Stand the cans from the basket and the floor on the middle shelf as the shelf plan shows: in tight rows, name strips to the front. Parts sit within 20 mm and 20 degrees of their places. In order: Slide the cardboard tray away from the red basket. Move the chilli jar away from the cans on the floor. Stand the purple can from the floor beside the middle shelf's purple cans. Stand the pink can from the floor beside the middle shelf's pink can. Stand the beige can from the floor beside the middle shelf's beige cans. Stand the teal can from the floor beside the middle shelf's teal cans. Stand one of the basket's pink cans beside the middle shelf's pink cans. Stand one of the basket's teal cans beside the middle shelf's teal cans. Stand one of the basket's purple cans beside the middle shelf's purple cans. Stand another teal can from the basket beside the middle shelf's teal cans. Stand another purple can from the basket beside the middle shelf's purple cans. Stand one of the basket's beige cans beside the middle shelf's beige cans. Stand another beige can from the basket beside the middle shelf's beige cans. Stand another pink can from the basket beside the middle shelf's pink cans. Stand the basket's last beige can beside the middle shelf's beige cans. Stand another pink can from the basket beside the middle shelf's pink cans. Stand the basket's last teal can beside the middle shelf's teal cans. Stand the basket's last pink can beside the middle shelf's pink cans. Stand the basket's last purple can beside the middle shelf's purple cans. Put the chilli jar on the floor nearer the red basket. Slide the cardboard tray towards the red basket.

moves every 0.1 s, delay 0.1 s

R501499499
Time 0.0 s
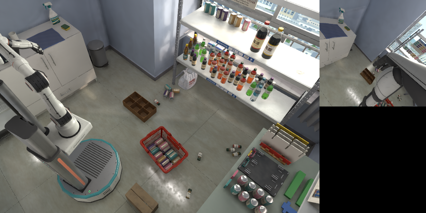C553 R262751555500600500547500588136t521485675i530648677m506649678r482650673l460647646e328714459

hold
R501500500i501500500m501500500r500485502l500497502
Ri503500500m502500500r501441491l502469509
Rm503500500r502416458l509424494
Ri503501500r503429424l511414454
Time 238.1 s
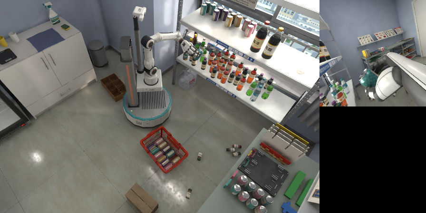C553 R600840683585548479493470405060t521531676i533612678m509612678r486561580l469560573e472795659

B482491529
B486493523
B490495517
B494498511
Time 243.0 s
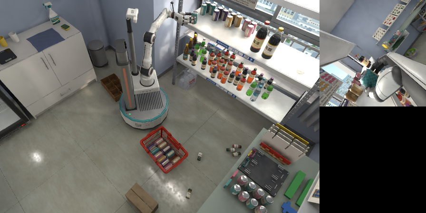C553 R590782751599501514514498401060t521531676i533612678m509612678r486561580l469560573e479798681

hold
R499498499
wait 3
R505501500501497500500
R511505503501494500500
R515508504501491500500
R517509505500489500500
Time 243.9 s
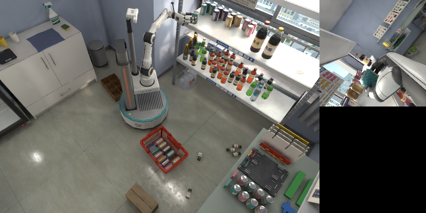C553 R593784752598501520520499402060t521531676i533612678m509612678r486561580l469560573e479797679

R516509504500489500500
R514509504501491501500
R510508503501493501500
R507507502500495500500
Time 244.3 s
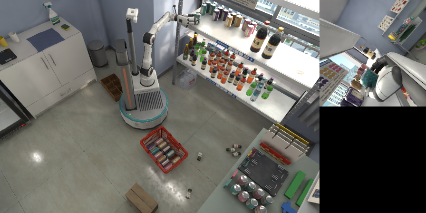C553 R600788756594500534534500406060t521531676i533612678m509612678r486561580l469560573e478796675

R504506501500497500500
R503506500
R502505500
R501505500
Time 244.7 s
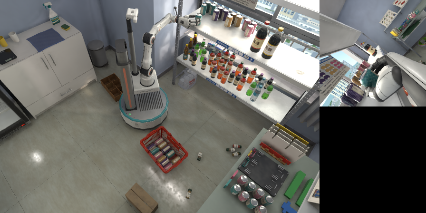C553 R602791757593500538538500407060t521531676i533612678m509612678r486561580l469560573e478796675

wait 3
Rt502515497i499492499m500494499
R500500499t499500500i500499500m500499500
Rt500499500i500501500m500501500
R500501499t500499500i500502500m500501500
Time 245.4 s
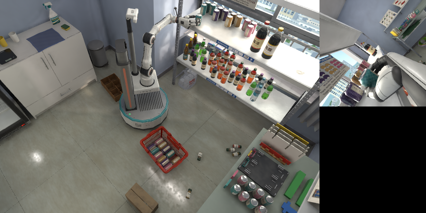C553 R603792757593500537537500407063t521529676i534613678m509613678r486561580l469560573e478796675

R500500499t500499500i500502500m500502500
Rt500498500i500503500m500503500
R500497499t500486500i500508500m500509500r500499502l501497503
R500497498500499501500t500487500i500506500m500507500r500497509l500498504
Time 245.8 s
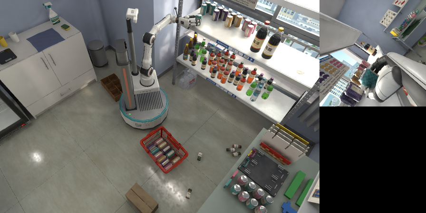C553 R603792757593500538538500407071t522525676i534617678m509617678r486561580l469559573e478796675

R500499496500496502500i500502500m500503500r500499507l501497508
R501500495500492502500t500497500i500498500m500497500r500499504l500499505
R502499494499489503500i500496500m500496500r500500503
R502499493498487505500l501500502
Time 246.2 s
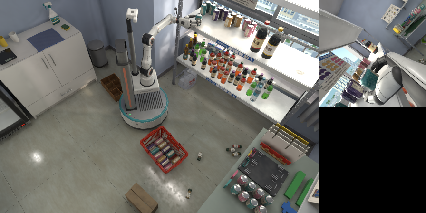C553 R603792757588503547547501412082t521515676i534619678m509619678r486558588l469556580e475795669

R502498494497486505500r500500503l501500502
R502498494497485504500r500500503l501500502
R502499495497485504500r500500503l500500503
R501498495497486504500
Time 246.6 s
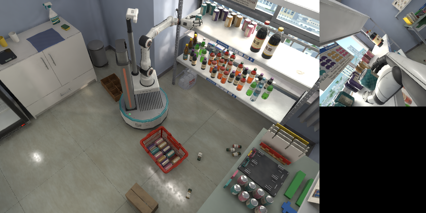C553 R604792756576510565565501424081t521515676i534617678m509618678r486558592l469556583e469794660

R502498495496486504500r500499502
R502498495496487503500l501499501
R502499496496488502500
R502499497497489502500
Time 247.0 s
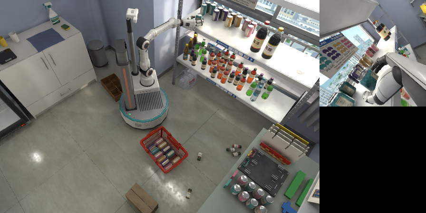C553 R605792756561517578579500438081t521515676i534617678m509618678r486557594l470555585e464795655

R502499497497491502500
R502498497497492502500
R501498497498493501500
R501498498498494501500
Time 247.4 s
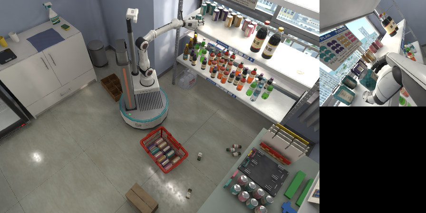C553 R605792755550521584586500449081t521515676i534617678m509618678r486557594l470555585e463795655

R501499498498495501500
R501499498499496500500
R501499498499496500500
R501499499499496501500
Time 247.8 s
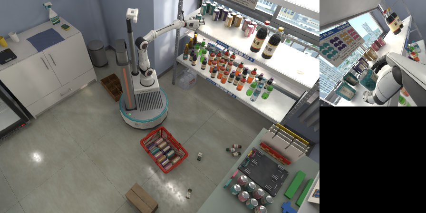C553 R605792755543524587589500455081t521515676i534617678m509618678r486557594l470555585e463795656

R501499498499497501500
R500499498499497500500t500503500i500497500m500497500
R500499498499497500500t500509500i500492500m500491500
R501498499499497500500t500512500i500488500m500488500
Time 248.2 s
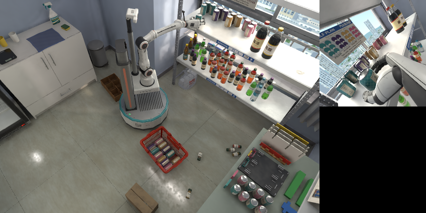C553 R605792755539525589592500460075t522518677i534614678m509614678r486557594l470555585e463795656

Rt500511500i500488500m500488500
R500499499t500510500i500494500m500495500
Rt500509499i499496499m499496499r500500499l500501498
Rt501521496i499491498m499491497r500500496l501500496
Rt502531493i498485497m499486495l501501496
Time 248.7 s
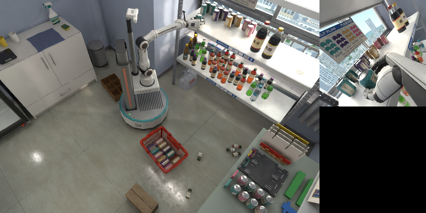C553 R605792755538526589592500461062t521524677i534607678m509607678r486557593l470556584e463795656

Rr500500496l501501496
Rt502532493i499482497m500483496r500500496l501501496
Rr500500496
Rr500501496l500501497
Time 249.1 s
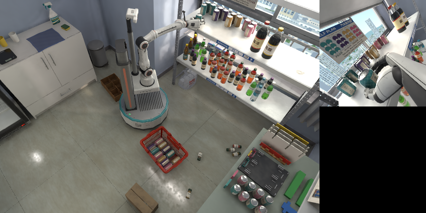C553 R605792755538526589592500461060t522525677i534606678m509606678r486557587l470557579e463795656

Rm499484495r499501496l500501497
R499498499
R500494499r499501496l500501497
R501489500500501500500
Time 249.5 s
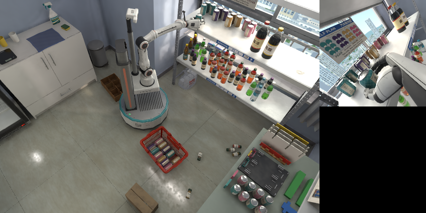C553 R605792755538526589592500461060t521525677i534606678m509606678r486558583l470558575e463795657

R502489502500502500500
R502493505500503500500t504532493r500502498l500501498
R503497505501504500500
R504497505501505499500
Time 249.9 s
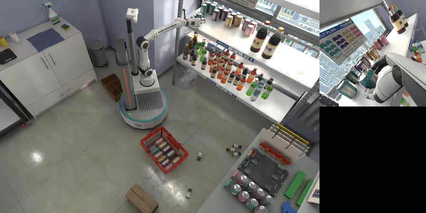C553 R607789757541526587591500458060t520525677i534606678m509606678r486559580l469559572e466795658

R504497506500505499500
R505498507500505500500
R506500508500505500500
R507499508500506500500
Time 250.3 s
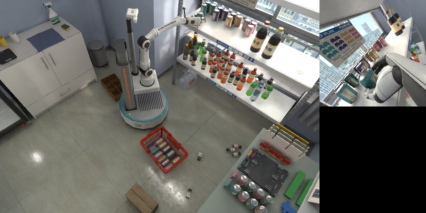C553 R610789760547526584587500451060t520525677i534606678m509606678r486560579l469559572e469794660

R507498510501508500500
R509498512501509499500
R511499516500511499500
R513498519500512500500
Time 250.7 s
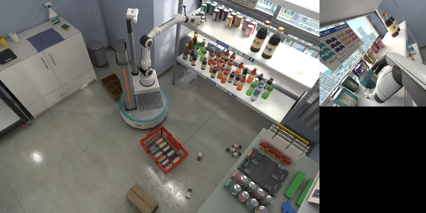C553 R614789765558526578580500440060t520525677i534606678m509606678r486560579l469559572e476795667

R514499520500513500500
R513499518500512499500t505533493i498483497r500501500
R511500515501510499500
R508501510501507499500
